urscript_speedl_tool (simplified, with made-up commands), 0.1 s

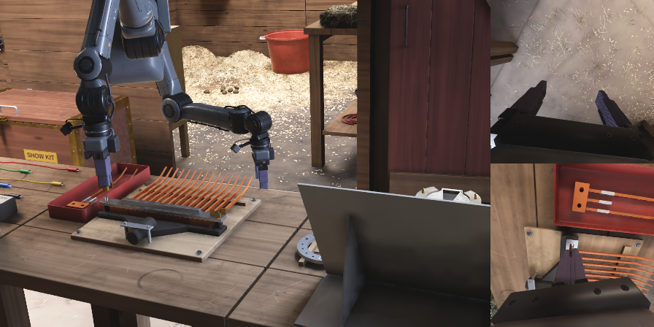R -387 604 1547, 0 100 0, 13 0 99, 3. L 7 862 2124, 0 100 0, -11 0 99, 94. Base. Camera 1561, -2 35 94, 100 6 0

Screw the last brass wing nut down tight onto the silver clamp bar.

right: speedl(in_tool([0.004, -0.001, 0.055, 0.00, 0.00, 0.00]), a=5)
right: rq_move(255)
left: speedl(in_tool([0.000, 0.000, 0.000, 0.00, 0.00, 0.00]), a=5)
left: rq_move(0)
set_base([0.000, 0.000, 0.00])
